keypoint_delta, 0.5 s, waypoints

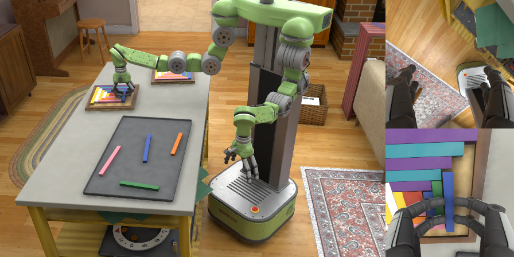R -393 1020 1804, 0 100 0, 100 0 0, 12, tips 18 -15 130, 18 14 130, -18 14 130, -18 -14 130. L 180 1015 1172, 0 100 -1, -55 1 83, 126, tips 18 74 147, 18 -74 147, -18 -74 147, -18 74 147. Base. Camera 1848, -1 57 82, 100 2 0

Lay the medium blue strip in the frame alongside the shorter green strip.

R497503504504501499495501499t500499500i500499500m500499500r500501500 L500500500 B500500500
